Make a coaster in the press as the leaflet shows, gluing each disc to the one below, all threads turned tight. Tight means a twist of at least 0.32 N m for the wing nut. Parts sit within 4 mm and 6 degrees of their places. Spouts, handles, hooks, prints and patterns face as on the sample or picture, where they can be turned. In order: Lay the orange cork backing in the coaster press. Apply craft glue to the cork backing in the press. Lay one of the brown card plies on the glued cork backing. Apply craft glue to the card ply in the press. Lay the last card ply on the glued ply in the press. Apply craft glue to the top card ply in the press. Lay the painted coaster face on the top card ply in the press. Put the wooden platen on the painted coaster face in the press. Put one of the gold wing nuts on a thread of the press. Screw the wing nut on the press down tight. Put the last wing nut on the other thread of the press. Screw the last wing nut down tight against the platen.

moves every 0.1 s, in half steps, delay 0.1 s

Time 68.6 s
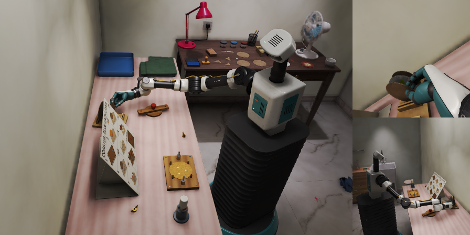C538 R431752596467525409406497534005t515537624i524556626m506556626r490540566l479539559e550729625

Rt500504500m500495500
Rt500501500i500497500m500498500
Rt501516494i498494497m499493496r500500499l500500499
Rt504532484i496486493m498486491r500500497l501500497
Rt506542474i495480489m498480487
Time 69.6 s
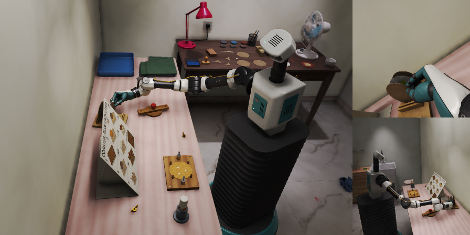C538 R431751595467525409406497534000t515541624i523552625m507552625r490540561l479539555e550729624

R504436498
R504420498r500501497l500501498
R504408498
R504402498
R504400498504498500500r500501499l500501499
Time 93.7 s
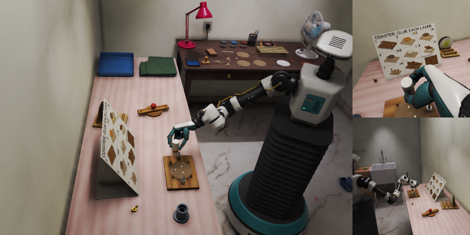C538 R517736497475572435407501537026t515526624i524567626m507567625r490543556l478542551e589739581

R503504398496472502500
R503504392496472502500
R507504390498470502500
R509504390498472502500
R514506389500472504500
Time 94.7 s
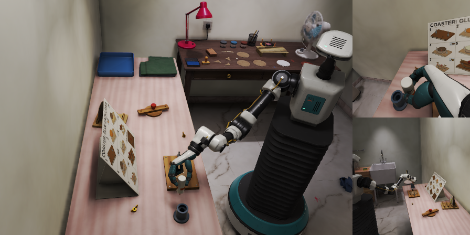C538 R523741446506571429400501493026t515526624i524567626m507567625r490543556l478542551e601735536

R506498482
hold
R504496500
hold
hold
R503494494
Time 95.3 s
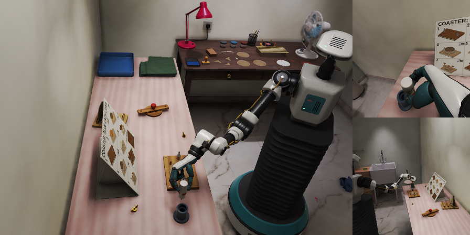C538 R524741442508571430401500489026t515526624i524567626m507567625r490543556l478542551e602732531

R503494484502500500500
R505494470
R507494462502500500500
R507496460502500500500
R505500464
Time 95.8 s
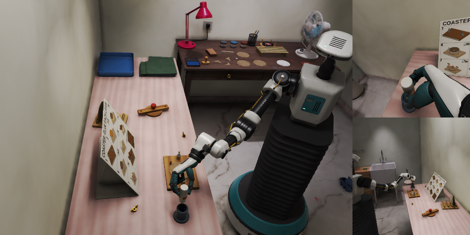C538 R524741436508571431401501489026t515526624i524567626m507567625r490543556l478542551e603728527

R504512476502500500500
R503524488
R504532498
R504532502
R504526502
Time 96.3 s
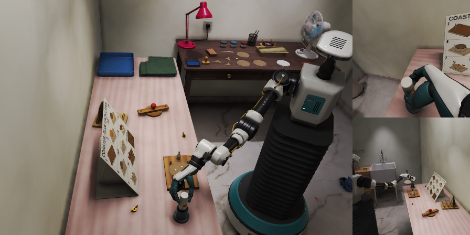C538 R524747431508572431401501489026t515526624i524567626m507567625r490543556l478542551e604723522

R504518502
R504510502
R504506502t502510498i499494498m499496499
Rt501503499i499498499m500499499
Rt500499500i500501500m500501500
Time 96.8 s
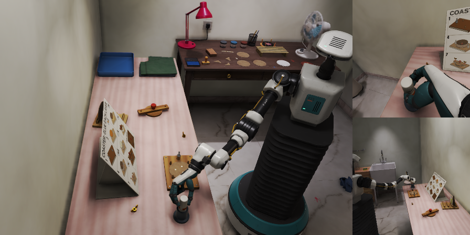C538 R524751432508572431401501489026t515525624i524567626m507567625r490543556l478542551e605725522

Rt500497500i500503500m501503500
Rt500495500i500505500m500505500
Rt500491500i500511500m500510500r500498503l500499504
Rt500494500i500508500m499507500r500499503l500499503
Rr500498507l501498506
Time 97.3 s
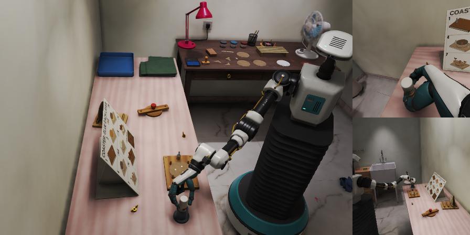C538 R524751432508572431401501489041t515518625i524575626m507575625r490542558l478541552e605725522

Rr500500504l500500503
Ri500499500r500500504l500500503
Rr500500502l500500502
Rr500500502
hold
Rr500500501l501500501
Rr500499501
hold
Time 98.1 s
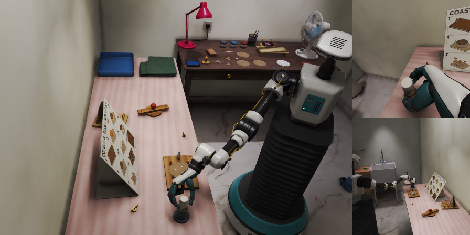C538 R524751432508572431401501489045t515516624i524577626m506577625r490541565l479540559e605725522

R504492504r500499501l500499501
R503488510
R500476520
R499464534
R500456550502500500500t500512500i500487500m500488500
R502458566504502498500
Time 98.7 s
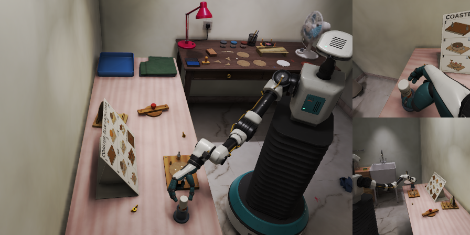C538 R524747436508572431401501489045t515517624i524576626m506577625r490540566l478539560e604727525

R505468581508502497500t500512500i500486500m500488500
R510480593512504495500t500504500
R513486602515504493500t500504500m500495500
R517490608517504491500t500504500
R519490608517504491500t500502499i499499499m500498499
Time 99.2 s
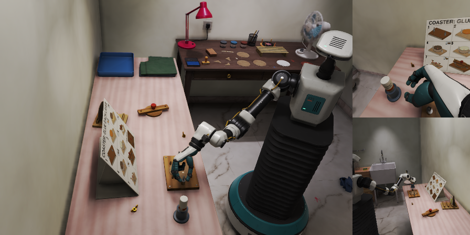C538 R525742457508578438400505493017t515530625i524561626m506562626r490540566l478539560e599737540

R523490608519506494500t500506498i499497498m500496498r500500499l501501499
R525488609521506494500t500501500i500501500m500500499r500500501l501500500
R525488607522506496500m500501501
R527488605524508496500i501502501m500502501r500500501
R529488607526508496500
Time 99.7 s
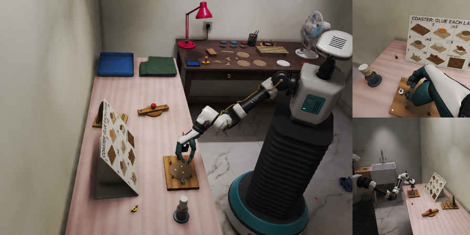C538 R530740484509587451400509499013t515533624i524561625m506561625r490540566l479539560e592740561

R529486603528508496500
R528486597528508496500
R525488578524508498500
R519490556520506498500
R511492531512504499500
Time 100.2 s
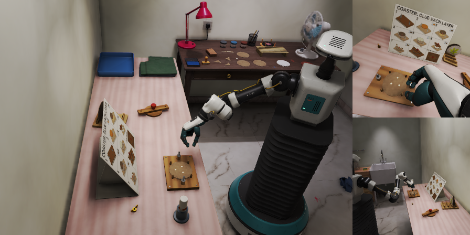C538 R536738507507595470401510508013t515533624i524561625m506561625r490540566l479539560e585733583

R505494512
hold
hold
hold
B500499500
B499494500
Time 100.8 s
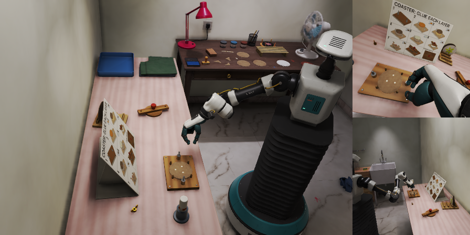C538 R536738510507596473401510510013t515533624i524561625m506561625r490540566l479539560e584730586

B498488499
R500498504 B496481499
B495475499
B494470499
B493466498
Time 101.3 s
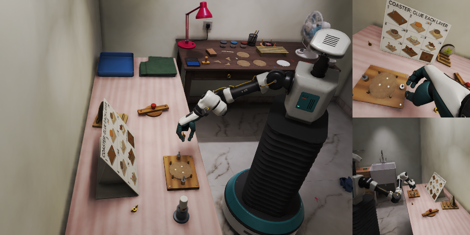C538 R529738516507596473401510510013t515533624i524561625m506561625r490540566l479539560e577730592

B492461498
B492457498
B491454498
B491453498
B490451498
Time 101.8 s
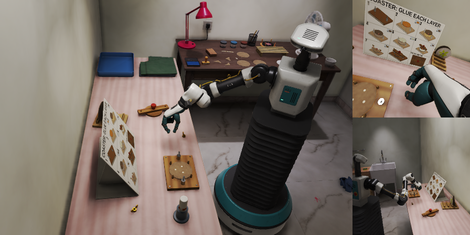C538 R510738530507596473401510511013t515533624i524561625m506561625r490540566l479539560e560730605

B490451497
B490451497
B491453498
B491455498
B492458498
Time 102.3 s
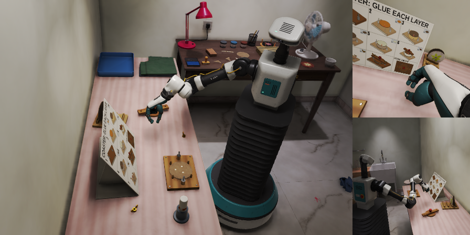C538 R488738547506596473401510512013t515533624i524561625m506561625r490540566l479539560e539730621

B493461498
B493466499
B494470499
B495476499
B497483499
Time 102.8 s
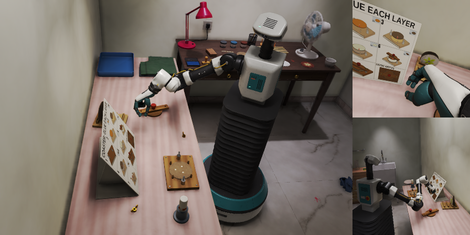C538 R473738560506596473401510512013t515533624i524561625m506561625r490540566l479539560e523730634

B498489499
hold
hold
hold
R490494503
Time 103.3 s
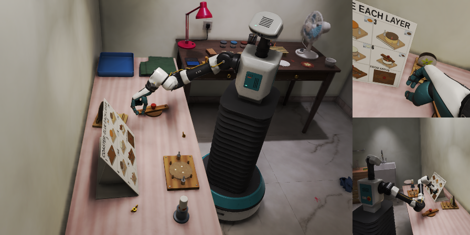C538 R470737562506596473401510512013t515533624i524561625m506561625r490540566l479539560e519730637

R471492512502500500500
R442484523504500500500
R419478531506502499500
R402474540506502501500
R396474545506500501500
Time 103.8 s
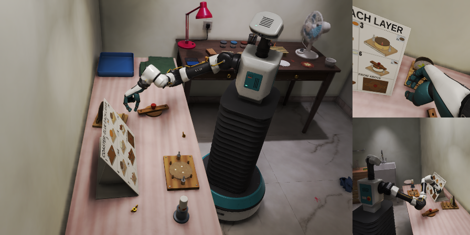C538 R457735566507597476401510513013t515533624i524561625m506561625r490540566l479539560e516726637

R395474553
R397474557
R398478562498500502500
R398484564496500504500
R406498562496500504500
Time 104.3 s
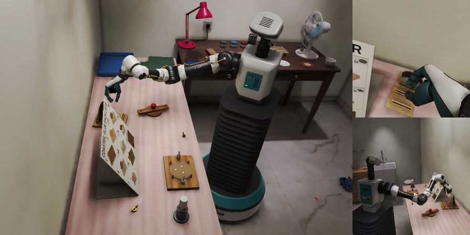C538 R431730579508597477401511513013t515533624i524561625m506561625r490540566l479539560e512718631

R417510559494498503500
R442516543
R463512529
R487506513
R498500504
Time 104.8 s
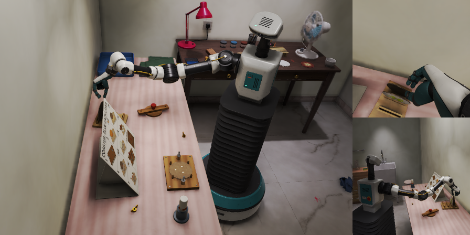C538 R414733590507596473401511511013t515533624i524561625m506561625r490540566l479539560e509711624

R504496500500500502500
hold
hold
R504502500
R504506498
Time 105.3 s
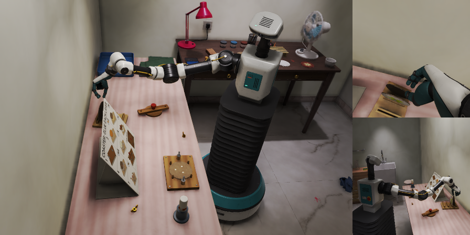C538 R414733590506596473401510511013t515533624i524561625m506561625r490540566l479539560e509711624

R504516496
R504522496500502500500
R504524496
R504522496
R504518494
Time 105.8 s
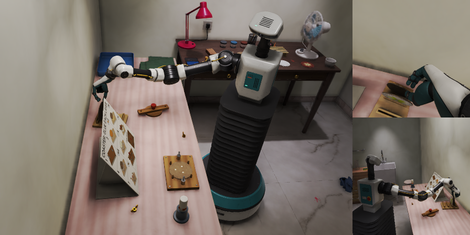C538 R414738589506596473401510512013t515533624i524561625m506561625r490540566l479539560e510713623

R504518494t500506500i500495500m500495500
R504512496
R504508498i499494500
Rt500505500i499494500m500495500
Rt500505500i500494500m500495500
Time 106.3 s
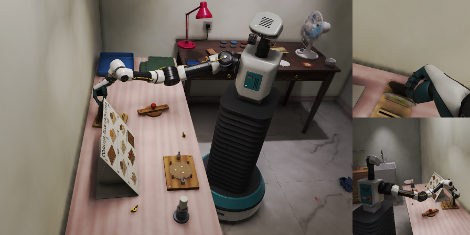C538 R413743588506596473401510512003t515538625i524556626m506556625r490540566l479539560e510714623

Rt500501500i500497500m500495500
Rt501510497i499495498m500497498r500500499
Rt503527487i496487494m499490493r500500497l500501498
Rt506541476i495480490m498483489l501500497
Rt507543472i494478488m498480487r500500497
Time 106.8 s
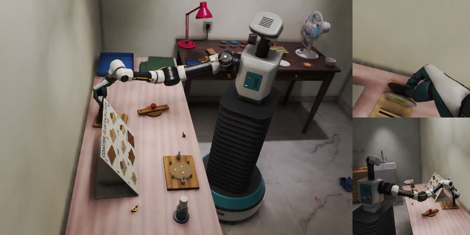C538 R413743588506596473401510512000t515541624i523553626m507554625r490540565l479539559e510714623

Rt507541474i495477488r500500497l501500497
Rr500500497
R506494503r500500497l500500498
Rr500500497l500500498
hold
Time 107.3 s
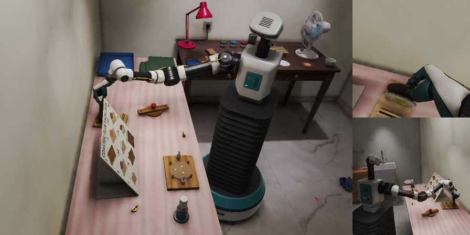C538 R414743588506596473401510512000t515542624i523553626m506554625r490540561l479539555e510714623

Rr500501497l500501498
hold
hold
R504490502r500501499l500501499
R504480502
R502464504
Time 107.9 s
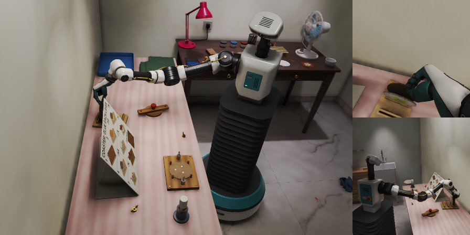C538 R413742588506596473401510512000t515542624i523553626m506554625r490541557l478541552e510714623

R500448502i494476487r499501499l500501499
R500432502
R500418500
R502408502
R504400500
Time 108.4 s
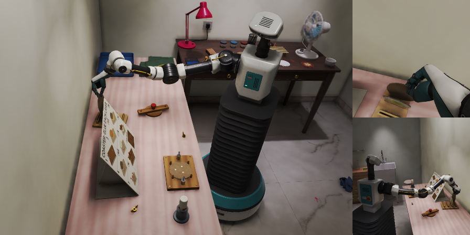C538 R412728588506596473401510512000t515542624i524552626m506554625r490542556l478542551e509708618

R512400495504500502500
R523406484509502507500
R543420468517506512500
R564436453523510518500
R585452445524514522500
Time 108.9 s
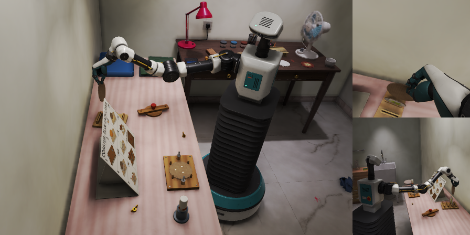C538 R417707584501598480401504515000t515542624i524552626m506554625r490542556l478542551e508699609

R597464446522514528500
R609474451520514530500
R616480458515512533500
R620484464511510533500
R621488470507508535500
